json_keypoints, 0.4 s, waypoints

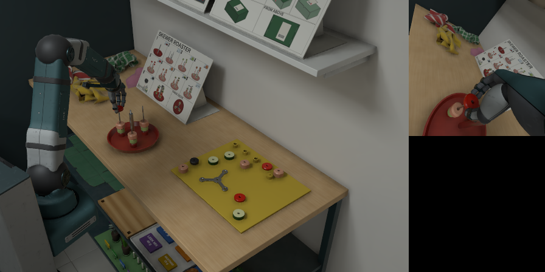R 567 256 149, 0 0 -100, 91 42 0, 32, tips 15 21 124, 24 68 125, 7 68 125. Base. Camera -461 -941 1081, 66 49 -57, 60 -80 0
{"arm": {"points": [566.8, 256.0, 268.9, 543.3, 245.4, 148.9, 590.3, 267.4, 149.0], "thumb": [14.6, 21.3, 124.1], "index": [23.5, 67.9, 125.4], "middle": [6.6, 68.4, 125.2]}, "base": [0.0, 0.0, 0.000]}

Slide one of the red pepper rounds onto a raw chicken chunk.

{"arm": {"points": [566.8, 256.3, 219.6, 550.2, 249.0, 99.6, 583.6, 264.7, 99.7], "thumb": [15.5, 26.2, 123.4], "index": [23.1, 65.0, 124.8], "middle": [6.6, 66.3, 124.4]}}
